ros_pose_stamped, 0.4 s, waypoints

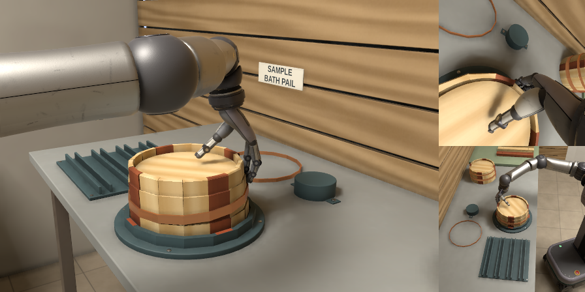R 593 -237 99, -25 35 -90, 53 -73 -43, 81, tips 12 -11 103, 18 88 105, 4 90 105, -10 91 102. Base. Camera -98 -646 380, 82 50 -29, 52 -85 0
pose: {position: {x: 0.5931, y: -0.2373, z: 0.0994}, orientation: {x: -0.928, y: -0.300, z: 0.066, w: 0.213}}
gripper: {position: 0.0806}
thumb: {thumb_x: 0.0125, thumb_y: -0.0107, thumb_z: 0.1031}
index: {index_x: 0.0178, index_y: 0.0881, index_z: 0.1046}
middle: {middle_x: 0.0042, middle_y: 0.0902, middle_z: 0.1049}
ring: {ring_x: -0.0102, ring_y: 0.0907, ring_z: 0.1021}
base: {forward: 0.0000, left: 0.0000, turn_left: 0.000}

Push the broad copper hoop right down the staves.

pose: {position: {x: 0.5966, y: -0.2422, z: 0.0886}, orientation: {x: -0.903, y: -0.291, z: 0.097, w: 0.300}}
thumb: {thumb_x: 0.0124, thumb_y: -0.0110, thumb_z: 0.1036}
index: {index_x: 0.0179, index_y: 0.0895, index_z: 0.1041}
middle: {middle_x: 0.0032, middle_y: 0.0897, middle_z: 0.1052}
ring: {ring_x: -0.0101, ring_y: 0.0897, ring_z: 0.1018}
